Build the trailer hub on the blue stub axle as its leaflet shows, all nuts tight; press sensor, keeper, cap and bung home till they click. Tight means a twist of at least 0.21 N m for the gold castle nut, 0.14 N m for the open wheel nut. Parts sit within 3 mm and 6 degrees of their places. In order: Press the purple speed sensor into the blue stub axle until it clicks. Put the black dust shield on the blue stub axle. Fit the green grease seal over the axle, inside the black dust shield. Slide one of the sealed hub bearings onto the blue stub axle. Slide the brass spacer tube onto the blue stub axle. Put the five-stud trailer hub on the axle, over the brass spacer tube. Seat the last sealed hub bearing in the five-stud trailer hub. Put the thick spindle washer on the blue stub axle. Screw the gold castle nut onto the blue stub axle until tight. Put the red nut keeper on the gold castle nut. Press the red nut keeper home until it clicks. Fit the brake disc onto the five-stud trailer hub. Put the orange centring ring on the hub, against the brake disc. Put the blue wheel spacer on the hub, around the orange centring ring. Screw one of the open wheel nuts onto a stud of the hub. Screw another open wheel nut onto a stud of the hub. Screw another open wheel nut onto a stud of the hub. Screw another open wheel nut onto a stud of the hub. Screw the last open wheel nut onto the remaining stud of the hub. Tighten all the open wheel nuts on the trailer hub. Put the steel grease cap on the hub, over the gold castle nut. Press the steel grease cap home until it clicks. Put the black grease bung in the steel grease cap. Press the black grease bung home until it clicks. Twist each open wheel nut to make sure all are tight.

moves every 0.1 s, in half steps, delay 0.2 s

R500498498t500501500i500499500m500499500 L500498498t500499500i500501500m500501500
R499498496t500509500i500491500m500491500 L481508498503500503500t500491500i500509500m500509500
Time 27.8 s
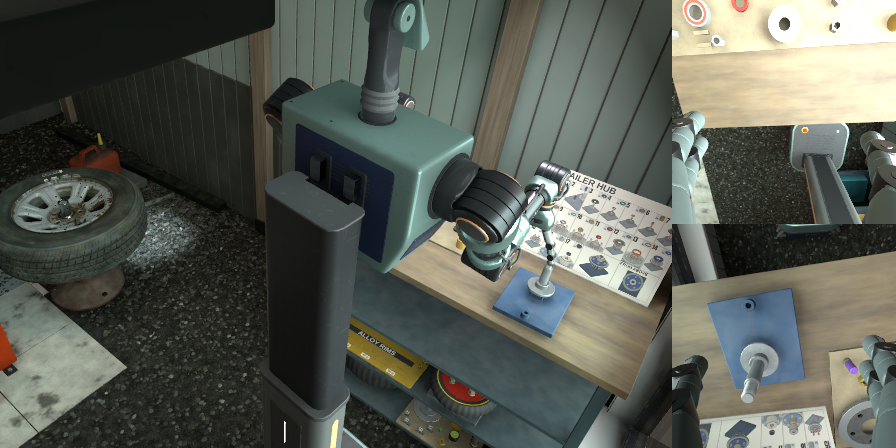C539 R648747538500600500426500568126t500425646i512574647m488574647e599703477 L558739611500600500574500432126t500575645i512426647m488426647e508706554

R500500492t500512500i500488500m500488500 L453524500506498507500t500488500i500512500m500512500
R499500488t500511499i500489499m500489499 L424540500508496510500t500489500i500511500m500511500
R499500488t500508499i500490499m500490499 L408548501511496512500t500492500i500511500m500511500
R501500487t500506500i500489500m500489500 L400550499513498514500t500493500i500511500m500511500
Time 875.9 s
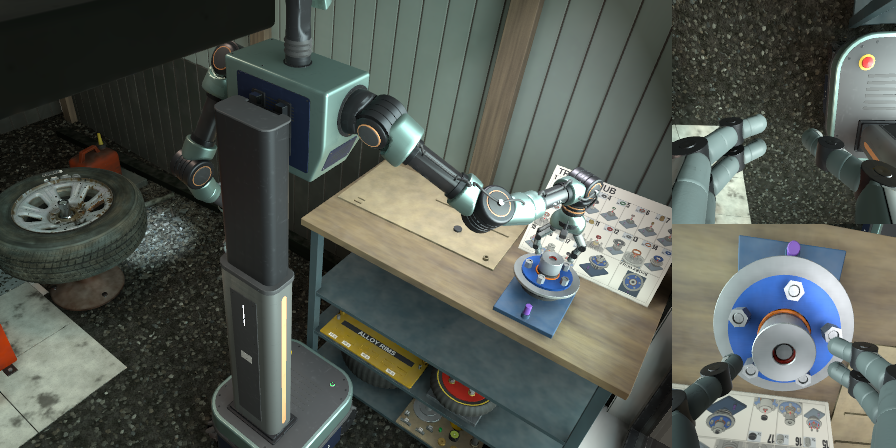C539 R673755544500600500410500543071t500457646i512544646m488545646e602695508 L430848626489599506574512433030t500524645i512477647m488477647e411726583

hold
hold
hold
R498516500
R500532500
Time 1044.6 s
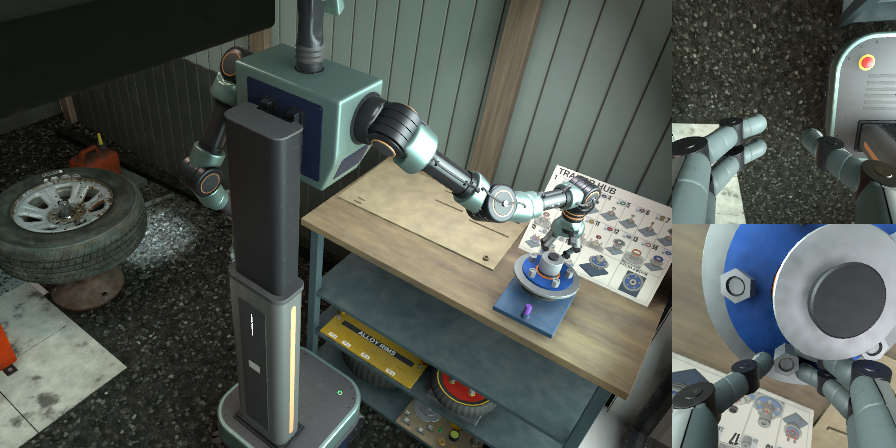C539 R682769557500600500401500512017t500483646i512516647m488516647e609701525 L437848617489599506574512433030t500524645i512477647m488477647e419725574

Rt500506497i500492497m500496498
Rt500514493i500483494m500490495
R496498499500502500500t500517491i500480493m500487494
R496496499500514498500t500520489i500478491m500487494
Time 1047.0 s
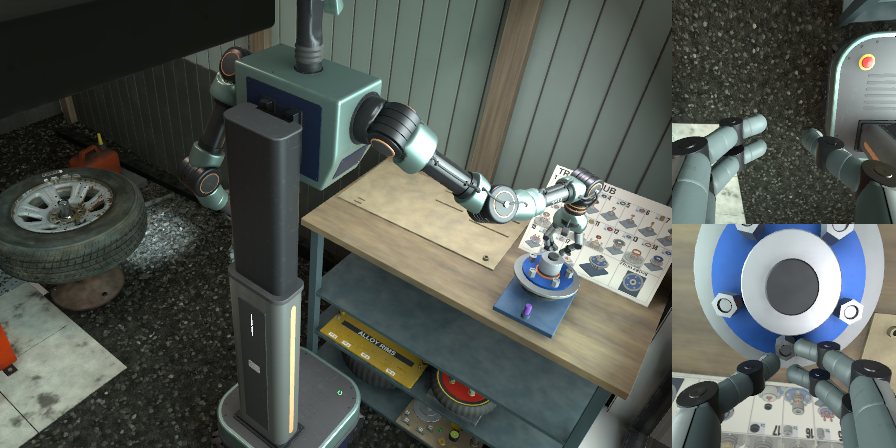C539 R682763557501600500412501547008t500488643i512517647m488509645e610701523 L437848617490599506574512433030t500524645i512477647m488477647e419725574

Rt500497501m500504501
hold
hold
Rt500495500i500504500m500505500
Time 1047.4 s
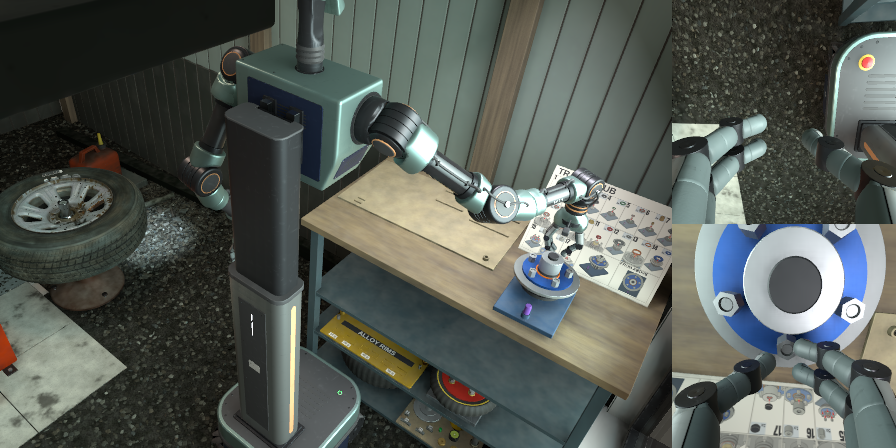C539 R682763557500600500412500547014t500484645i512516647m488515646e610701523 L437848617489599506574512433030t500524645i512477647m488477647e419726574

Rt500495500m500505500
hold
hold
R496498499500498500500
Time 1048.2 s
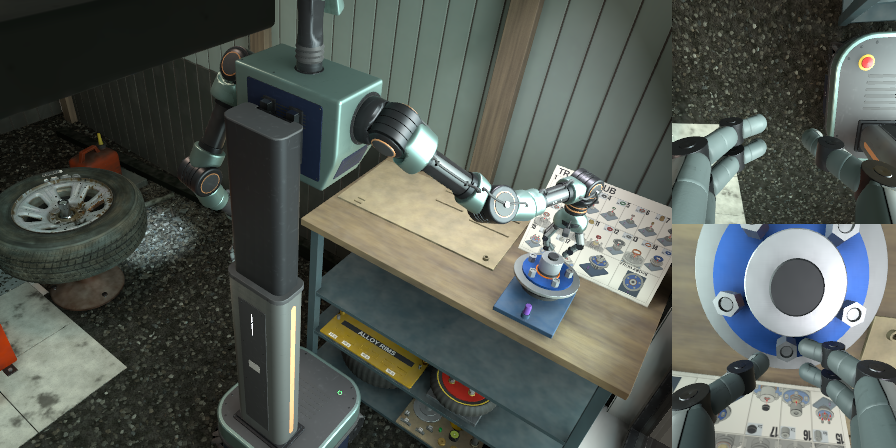C539 R682764556500600500410500543024t500479645i512520647m488520646e610701523 L437848617489599506574512433030t500524645i512477647m488477647e419725574

R496520501
hold
hold
hold
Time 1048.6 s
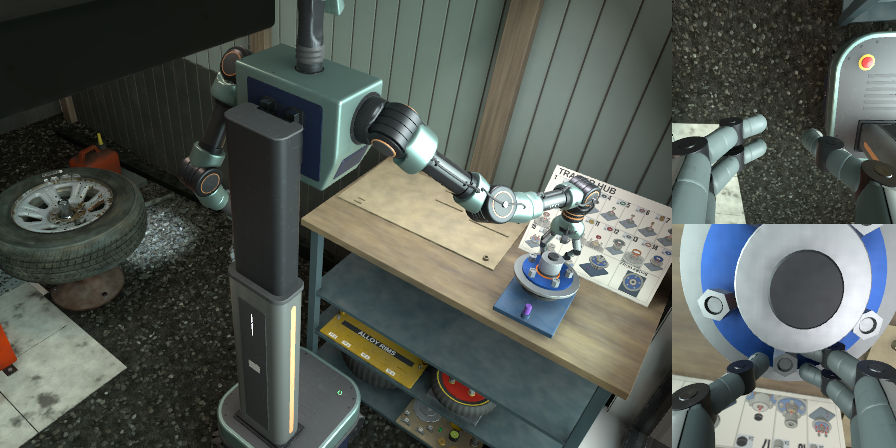C539 R682769557500600500408500540024t500479645i512520647m488520646e609702524 L437848617489599506574512433030t500524645i512477647m488477647e419725574

hold
Ri500499500
Rt500509500i500494500m500491500
R500498500t500510500m500490500
Rt500505500i500494500m500495500
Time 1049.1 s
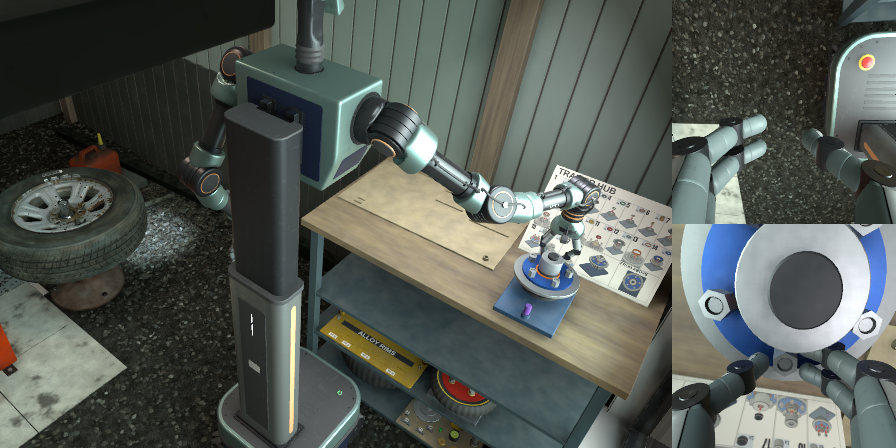C539 R681769556500600500408500540024t500479645i512520647m488520646e609702524 L437848617489599506574512433030t500524645i512477647m488477647e419725574

Ri500498500m500498500
Rt500514493i500487494m500490495
Rt500528484i500477489m500480490
Rt500529482i500476488m500478488
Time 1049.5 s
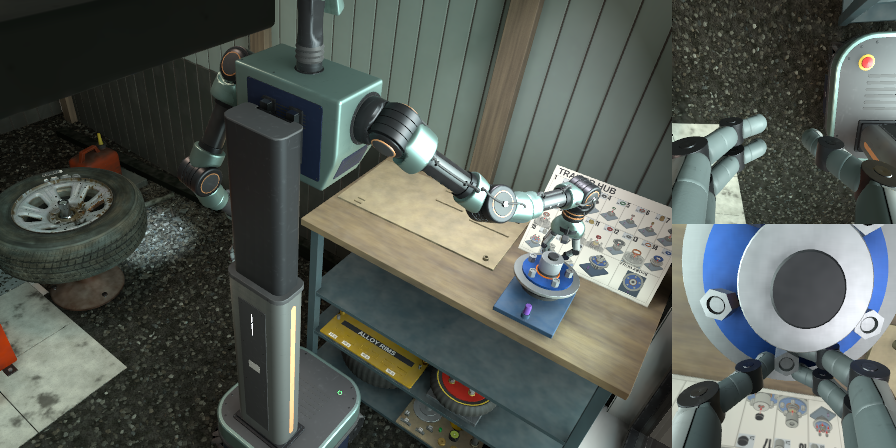C539 R682769556500600500408500540013t500485646i512517648m488513647e609702524 L437848617489599506574512433030t500524645i512477647m488477647e419725574

Rt500523488i500481492m500485493
Rm500484493
hold
R496496501t500523487i500480491
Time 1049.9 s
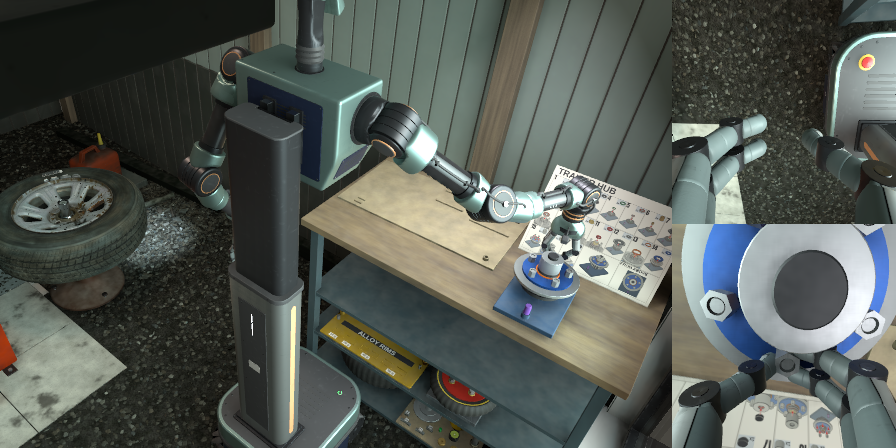C539 R682769556500600500408500540006t500488644i512513646m488510645e609702525 L437848617489599506574512433030t500524645i512477647m488477647e419726574

Rt500525486i500479490m500482492
Rt500523487m500484492
Rt500525485i500477489m500481490
R498496500500508500500t500528482i500475487m500479488
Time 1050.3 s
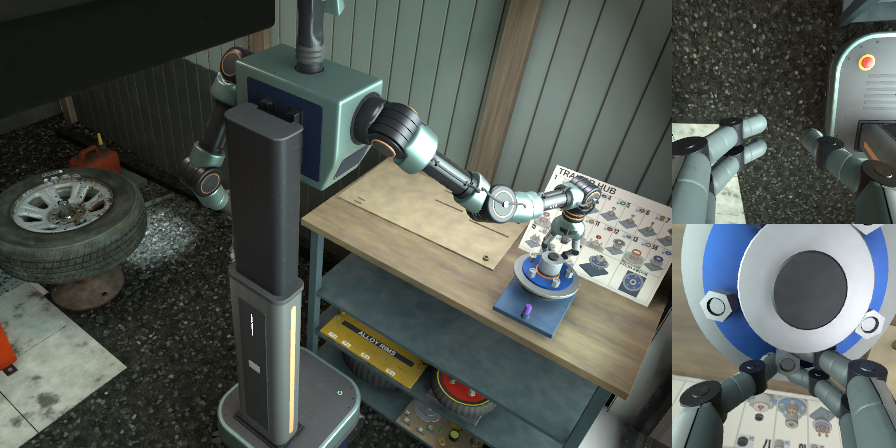C539 R682769556500600500408500540005t500489644i512513646m488509645e609702524 L437848617489599506574512433030t500524645i512477647m488477647e419726574

R498496500500518500500t500531479i500472485m500476486
R496496501500524498500
R496496501500528498500
R498496500500530498500
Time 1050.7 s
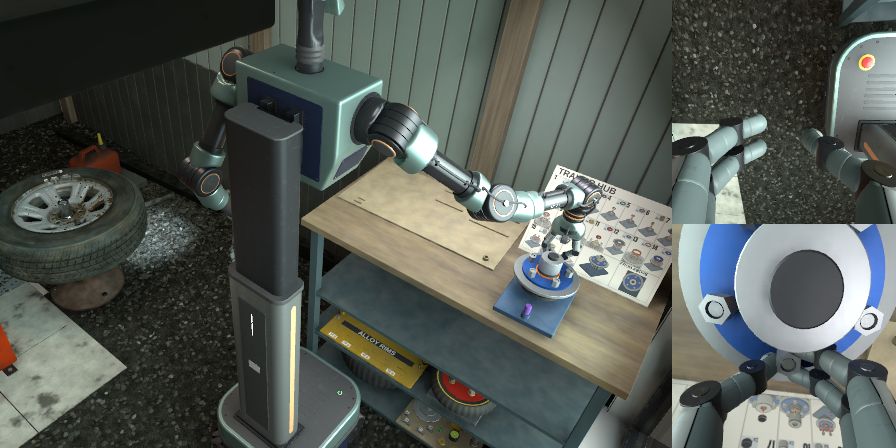C539 R682769556499600500411499545005t500489644i512514646m488510645e610701525 L437848617489599506574512433030t500524645i512477647m488477647e419726574

R498496500500532498500
R498496500500530498500
R496496501500528498500
R490504502498526500500t500528481i500470484m500488493
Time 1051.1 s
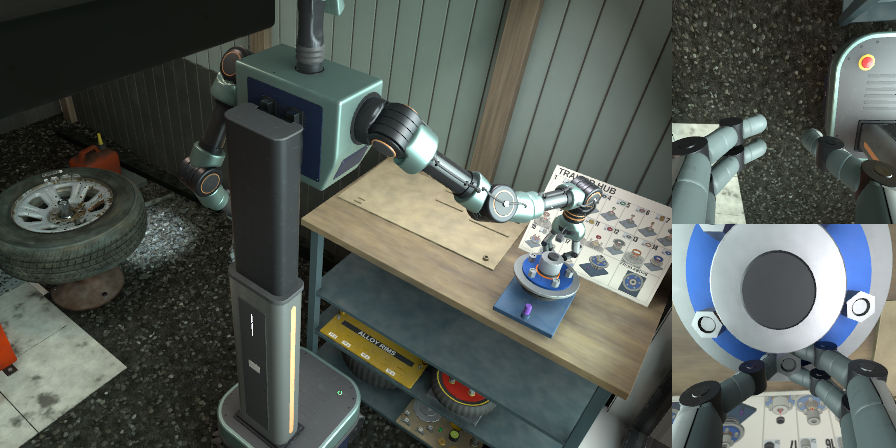C539 R682769556499600501422499562006t500489644i512514646m488510645e610701525 L437848617489599506574512433030t500524645i512477647m488477647e419725574

R490502502498526498500t500527483i500471485m500496499
R490502502500526498500t500526484i500471486
R490502502500526498500t500525484i500472486m500497498
R490502502500526498500t500524486i500473487m500499499
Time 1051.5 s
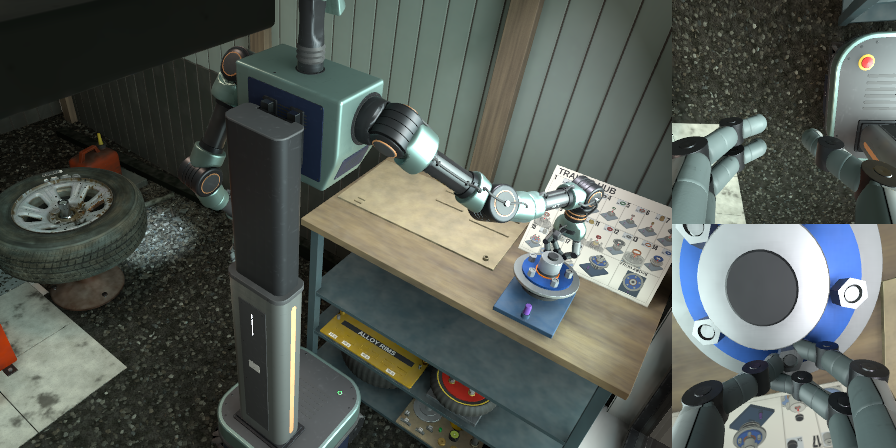C539 R683769556499600500433499575000t500492642i512515647m488493637e610701525 L437848617489599506574512433030t500524645i512477647m488477647e419725574

R491502504500526498500t500522487i500475488m500500499
R495502505500518498500t500521488i500474488m500500501
Rt500520489i500475488m500500501
hold
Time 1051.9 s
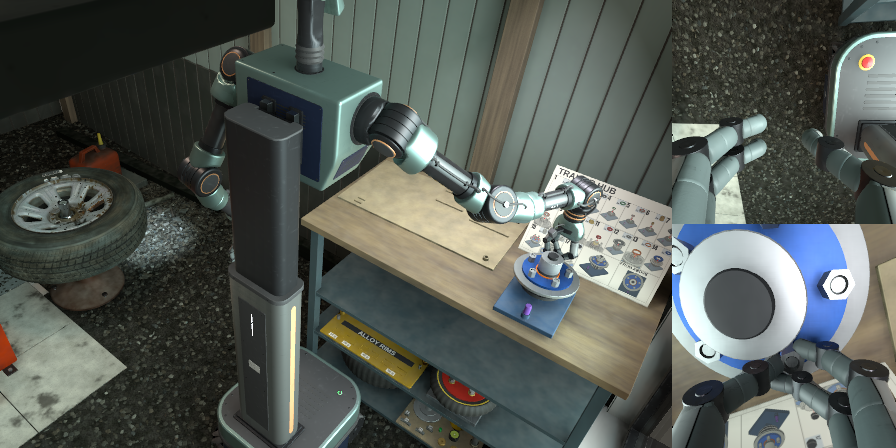C539 R682769555500600500447500585000t500493642i512516647m488493637e610701524 L437848617489599506574512433030t500524645i512477647m488477647e419726574

Rt500520489i500476489m500501501
Rt500518491i500478491m500502502
R497496507t500508497i500490497m500501501
R500488508t500497501i500502501m500502501
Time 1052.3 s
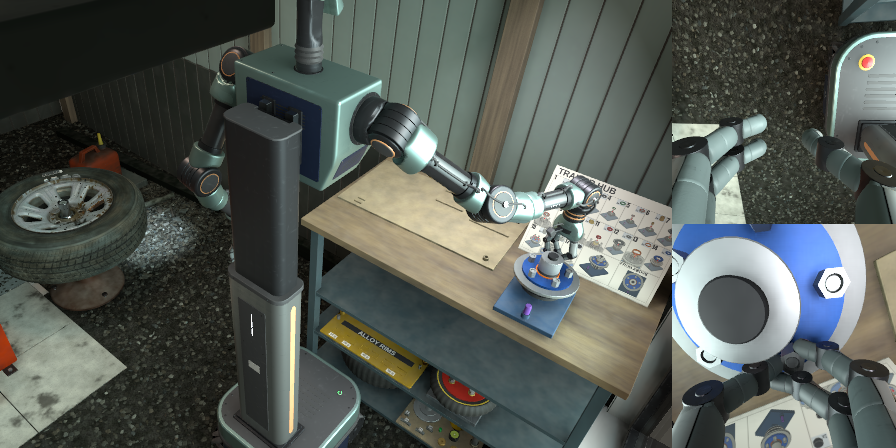C539 R682768555500600500450500587000t500493643i512515647m488493638e609701524 L437848617490599506574512433030t500524645i512477647m488477647e419726574

R500478508t500496501i500504501m500504501
R499472506t500495500i500506500m500505501
R498472502t500497500m500505501
R496478499t500496501i500501500m500511504
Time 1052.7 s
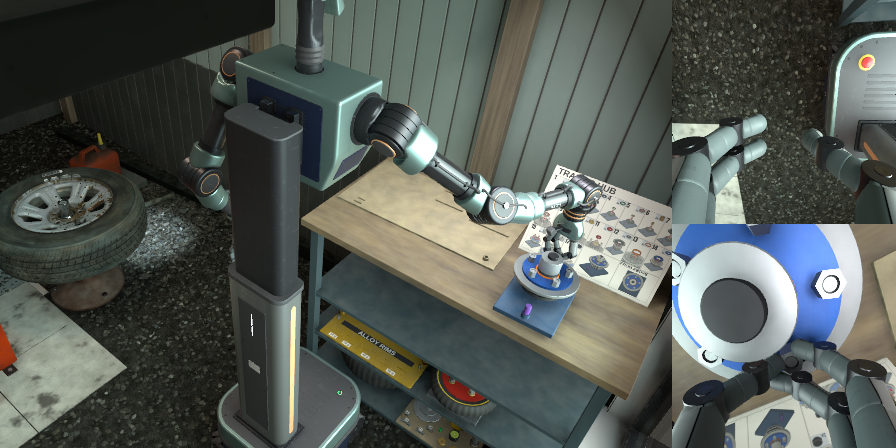C539 R682767555500600500450500587000t500491643i512515647m488493638e609702523 L437848617489599506574512433030t500524645i512477647m488477647e419726574

R497486497t500496502i500499500m500514506
R497494497t500496501m500514506
Rt500497501i500498499m500510504
Rt500498501m500507503
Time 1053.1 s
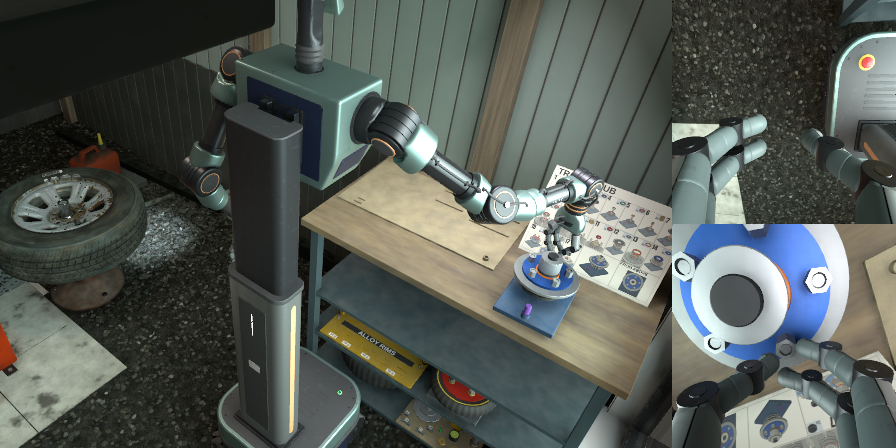C539 R682763556500600500450500587007t500487644i512518647m488504642e610701522 L437848617489599506574512433030t500524645i512477647m488477647e419725574

Rt500498501m500505502
R493496504500488500500t500494500i500504500m500507501
R487496507502468500500t500495500
R480496511502450500500
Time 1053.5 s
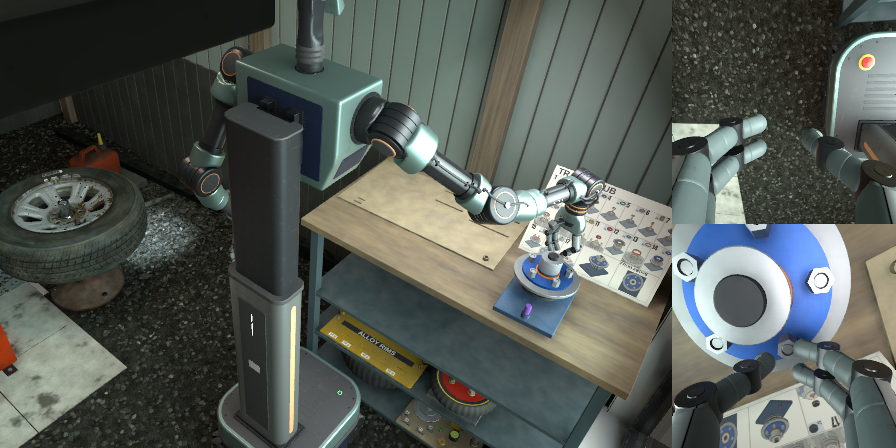C539 R682763556500600500450500587015t500484646i512516646m488515646e610701522 L437848617489599506574512433030t500524645i512477647m488477647e419725574

R474496512500436500500m500502500
R472496512500430500500
R472498510500432502500
R470498504500432502500
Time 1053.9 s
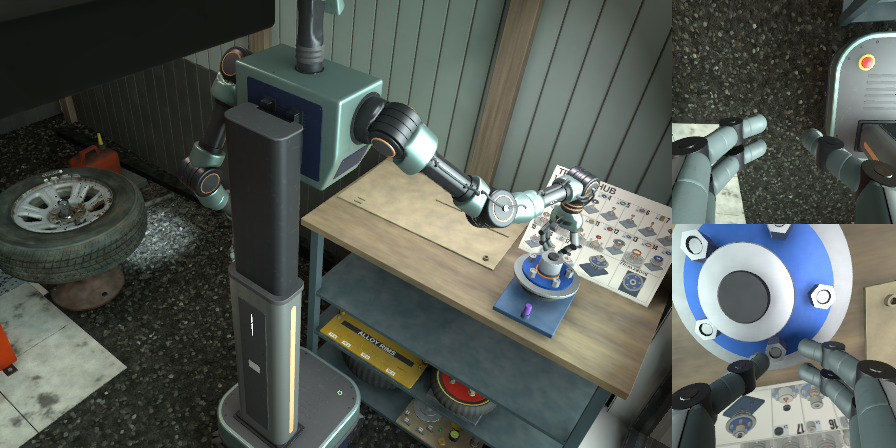C539 R678762558500600500425500566024t500479646i512520647m488520647e608703520 L437848617489599506574512433030t500524645i512477647m488477647e419725574

R467498501500430500500
R468498495500428500500
R468498493500428500500
R471498488500430500500
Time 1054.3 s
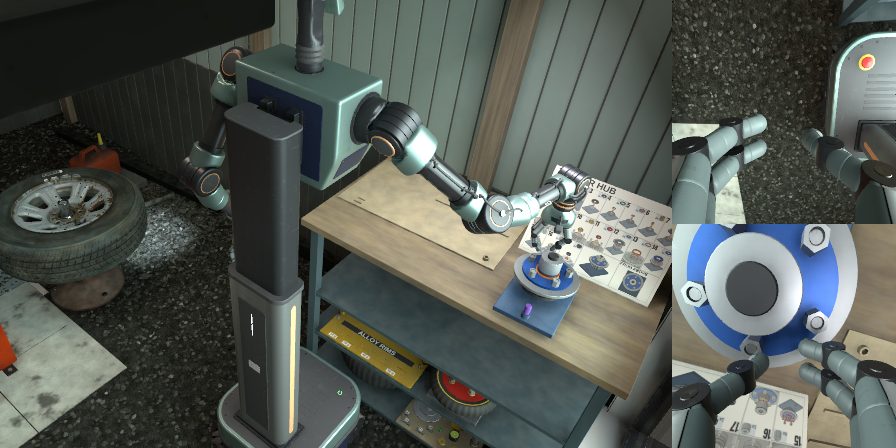C539 R673762560499600500402499521024t500479646i512520647m488520647e606705517 L437848617489599506574512433030t500524645i512477647m488477647e419725574

R472500486500430500500
R476498485500436500500
R479498488500448500500
R486498491500466500500
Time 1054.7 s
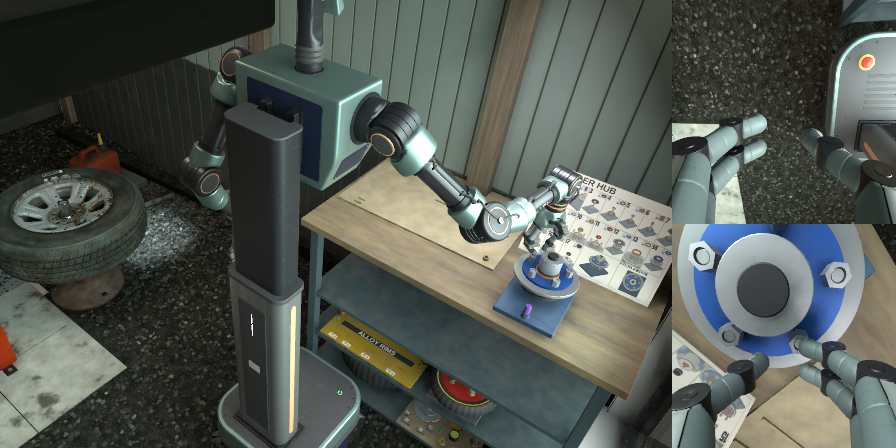C539 R667763558500600500405499470024t500479646i512520647m488520647e604707510 L437848617489599506574512433030t500524645i512477647m488477647e419725574

R493498495500486500500
hold
hold
R498512500500498500500
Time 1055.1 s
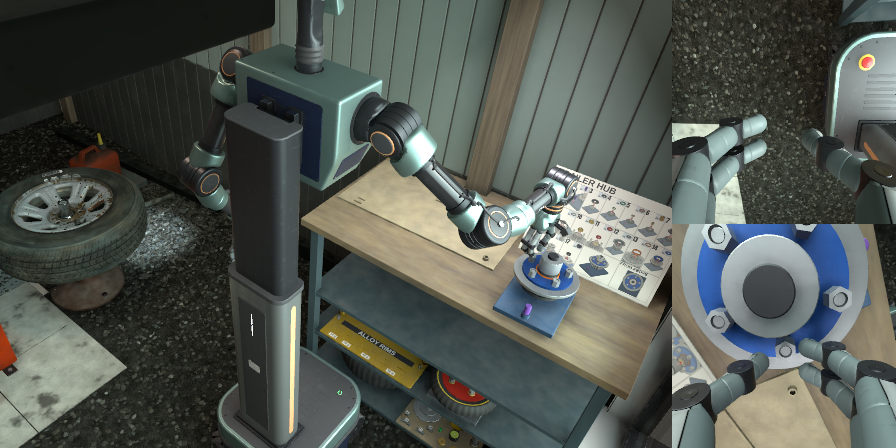C539 R664763556500600499416499446024t500479646i512520647m488520647e603706506 L437848617489599506574512433030t500524645i512477647m488477647e419726574

R496526501
R496530501500498500500
R496524501
R498512500
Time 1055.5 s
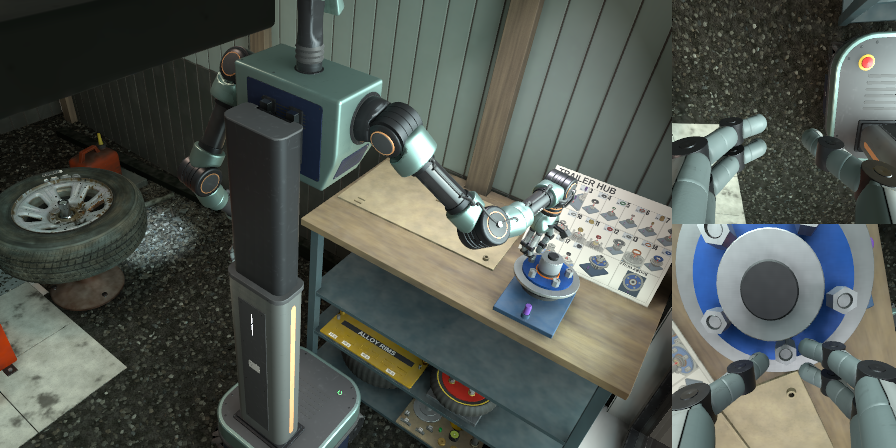C539 R664766556500600499416499445024t500479646i512520647m488520647e602707507 L437848617489599506574512433030t500524645i512477647m488477647e419726574

hold
R498498498
hold
Rt500504500i500496500m500496500
Rt500505500i500490500m500495500
Rt500505500i500495500m500495500
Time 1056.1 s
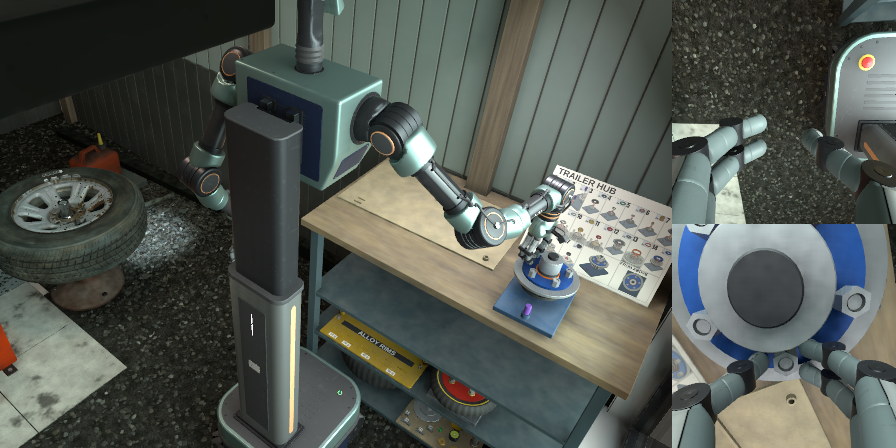C539 R664769556499600499417499445024t500479646i512520647m488520647e601709508 L437848617489599506574512433030t500524645i512477647m488477647e419726574

Rt500505500m500495500
Rt500503500i500501499m500495500
Rt500506498i500494498m500496499
Rt500518491i500484494m500487494
